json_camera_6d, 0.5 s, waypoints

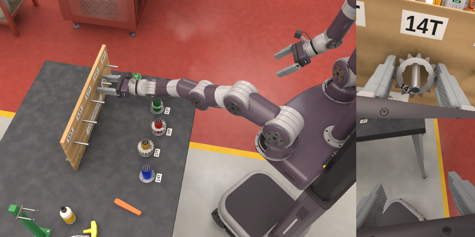R 422 -225 1432, -73 36 59, 7 -81 58, 94. L -319 -147 1456, -98 -10 14, 16 -80 58, 59. Base. Camera 1252, 3 -57 -82
{"right": {"position": [0.422, -0.225, 1.432], "rotation": [-0.682, -0.468, -0.562, 0.074, -0.808, 0.584], "gripper": 0.094}, "left": {"position": [-0.319, -0.147, 1.456], "rotation": [-0.055, -0.590, -0.806, 0.164, -0.801, 0.576], "gripper": 0.059}, "base": [0.000, 0.000, 0.000]}

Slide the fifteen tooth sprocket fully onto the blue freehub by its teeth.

{"right": {"position": [0.422, -0.224, 1.432], "rotation": [-0.682, -0.466, -0.563, 0.073, -0.810, 0.582], "gripper": 0.094}, "left": {"position": [-0.311, -0.146, 1.456], "rotation": [-0.054, -0.590, -0.806, 0.164, -0.801, 0.576], "gripper": 0.078}, "base": [0.000, 0.000, 0.000]}
